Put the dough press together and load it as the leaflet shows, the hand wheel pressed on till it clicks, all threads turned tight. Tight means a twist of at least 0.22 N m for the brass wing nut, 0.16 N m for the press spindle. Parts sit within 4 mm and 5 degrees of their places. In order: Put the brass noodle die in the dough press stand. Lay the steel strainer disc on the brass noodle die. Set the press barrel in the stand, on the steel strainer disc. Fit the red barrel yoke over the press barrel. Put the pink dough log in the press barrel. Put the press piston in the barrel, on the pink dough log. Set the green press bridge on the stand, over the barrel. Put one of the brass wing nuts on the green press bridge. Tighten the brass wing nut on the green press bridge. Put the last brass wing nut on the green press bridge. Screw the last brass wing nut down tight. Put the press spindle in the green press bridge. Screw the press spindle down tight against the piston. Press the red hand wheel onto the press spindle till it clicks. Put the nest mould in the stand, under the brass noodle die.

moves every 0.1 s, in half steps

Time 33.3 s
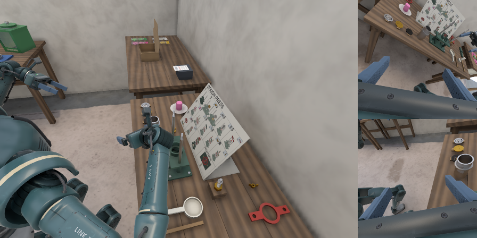C542 R460630369443555561576508564110e485609261 L361625433587549498521459412110e272654404

hold
R500494500 L500494500
R500482500e500482500 L500482500e500482500
R500466500e500464500 L500466500e500464500
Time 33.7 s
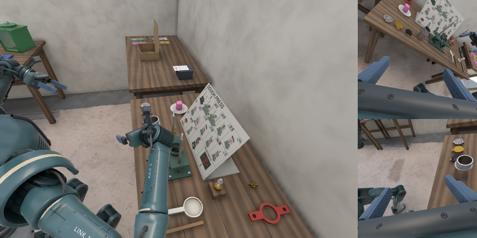C542 R460629369443555561576508564110e485608261 L361623433587549498522458412110e272653405

R500452500e500456500 L500452500e499452502
R500448500e501460503 L500448500e499450506
R500450500e501460503 L500450500e500452504
R500460500e500458500 L500460500e500460500
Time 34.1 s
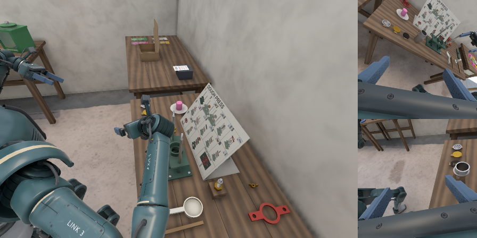C542 R460617369443555561576508564110e485599262 L361612433587550498522459412110e272642405

R500462500e500458500 L500462500e501462498
R500466500e500458500 L500464500e500464496
R500474500e499460497 L500476500e502472492
L500492500
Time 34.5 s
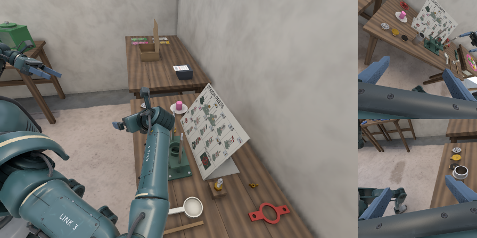C542 R460611369443555561576508564110e485591261 L361606433587550498521459412110e272635405

hold
hold
hold
hold
B501499497
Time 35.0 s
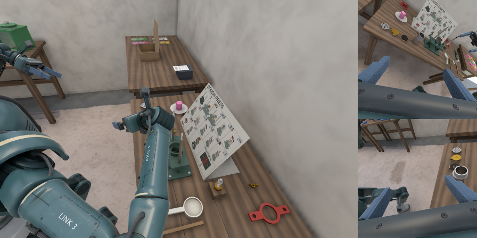C542 R460611369443555561576508564110e485590261 L361606433587549498521459412110e272635404

B504496486
B509492470
B514487454
B518484442
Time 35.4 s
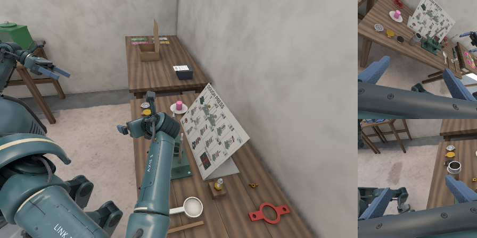C542 R468611362448555565581508558110e484590253 L374606434587549491515459410110e283635412

B520481434
B521480430
B521480430
B520481434
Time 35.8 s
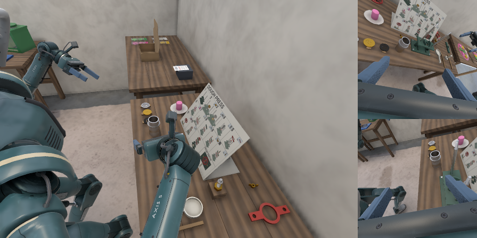C542 R486611343462555574591508541110e480590233 L408606432583550474496459409110e315635429

B517484444
B513488457
B508493473
hold
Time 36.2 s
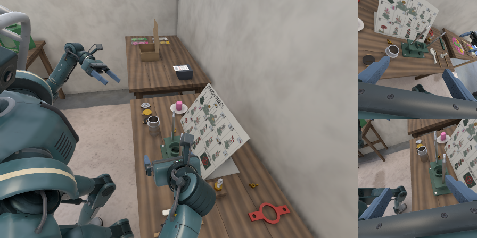C542 R496611328472555579596508528110e475590220 L430606426579550463484459410110e337635436

hold
hold
hold
hold
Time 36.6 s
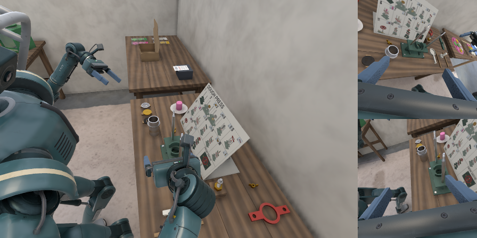C542 R495611328472555579596508528110e475590220 L430606427579549463484459410110e337635436

E503502
E521513
E551530
E581548
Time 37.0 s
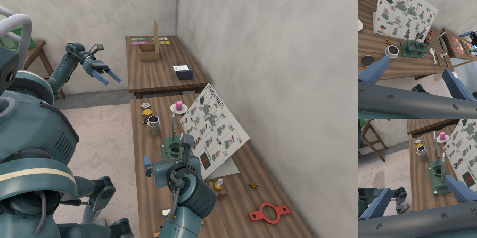C542 R495611328472555579596508528110e475590220 L430606426579549463484459410110e337635436

E597558
E591555
E564539
hold
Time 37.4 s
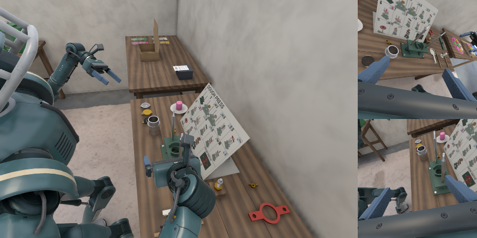C542 R495611328472555579596508528110e475590220 L430606426579549463484459410110e337635436

hold
hold
hold
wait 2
L509502514504502505466
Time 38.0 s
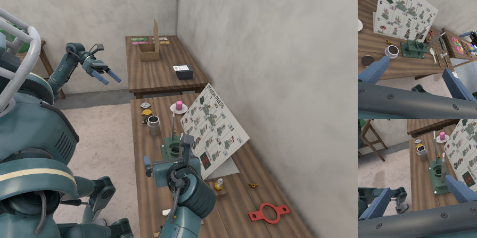C542 R495611328472555579596508528110e475590220 L430606426579549463484459410110e337635436

L522504528507504510500
L538510547515506516500
L547520561521506522500e530422551
L550530568524506528500e548434547
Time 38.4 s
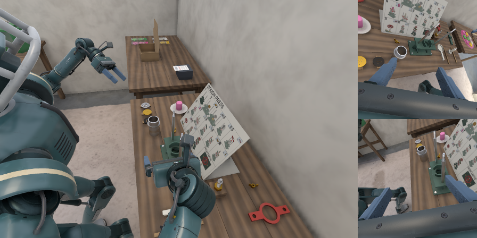C542 R495611328472555579596508528110e475590220 L437608435571561466485466407077e341623445

L547540568524508528500e569462535
L541552562523510529500e577486524
L537564554522512531500
L532576548522512531500
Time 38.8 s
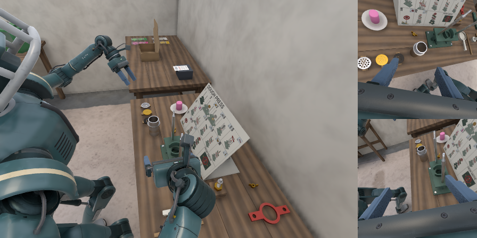C542 R495611328472555579596508528110e475590220 L446618449554580473485478404076e356618450

L528584543520512530500
L522592538521512530500
L521596535521512530500
L520598534521512530500
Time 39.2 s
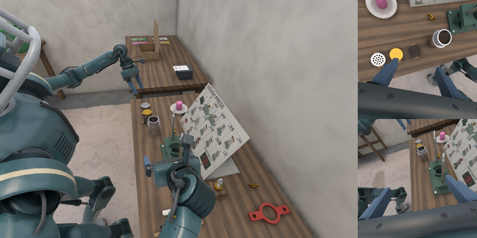C542 R495611328472555579596508528110e475590220 L450635456535591480480487403076e367619450

L519598536521512530500
L519596536521512530500
L519596536521512530500
L517590532518510526500
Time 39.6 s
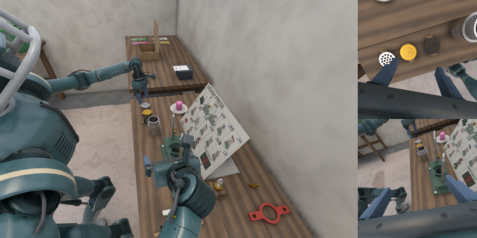C542 R495611328472555579596508528110e475590220 L455658465510599493473496404076e379621448

L514580525515508521500
L508560513509504511500
L502538504
L500518500
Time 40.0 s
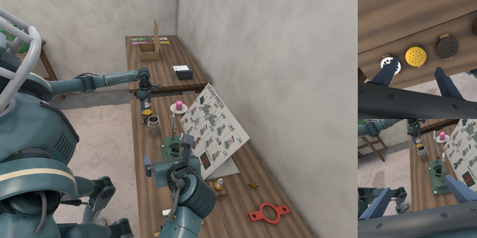C542 R495611328472555579596508528110e475590220 L457670468500600500470500405076e385623446

hold
hold
hold
L499518504
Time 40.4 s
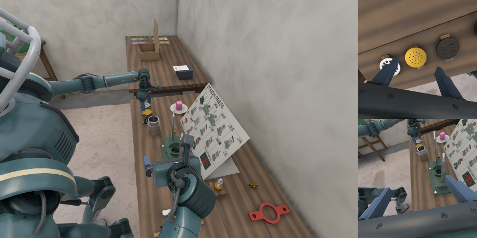C542 R495611328472555579596508528110e475590220 L457672468500600500470500405076e385624446

L498536506
L499552504
L500552503
L500544500
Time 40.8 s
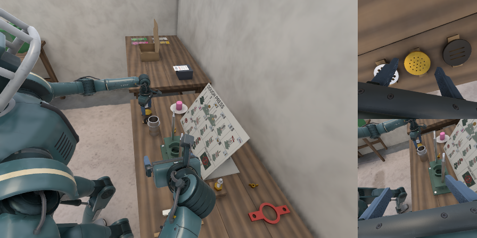C542 R495611328472555579596508528110e475590220 L456681469500600500470500405076e385627444

L500528500
L500514500
hold
hold
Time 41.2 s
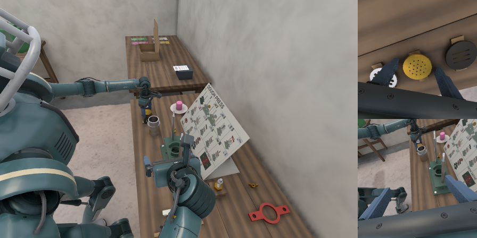C542 R495611328472555579596508528110e475590220 L456685470500600500470500405076e386628444

L500500500500500500460
L500500500500500500460
L500500500500500500460
L500500500500500500460
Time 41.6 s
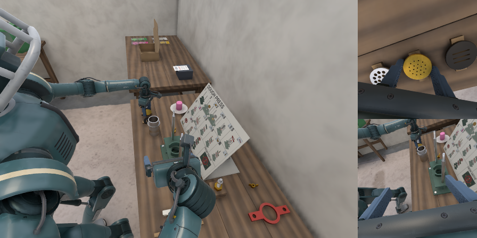C542 R495611328472555579596508528110e475590220 L456685469500600500470500405056e386628444

L500500500500500500490
L500500500500500500490
L500500500500500500490
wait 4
L500482500e500500500
L498460499500502500500
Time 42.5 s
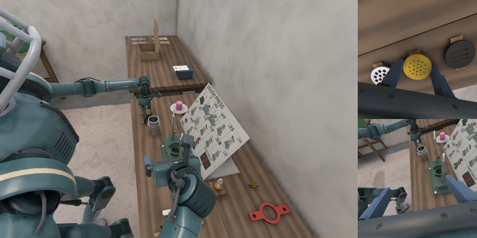C542 R495611329472555579596508528110e475590220 L456682469500600500470500405056e386628444

L490430497500506500500
L479408495500508500500
L471396489500512500500
L468394487500514500500
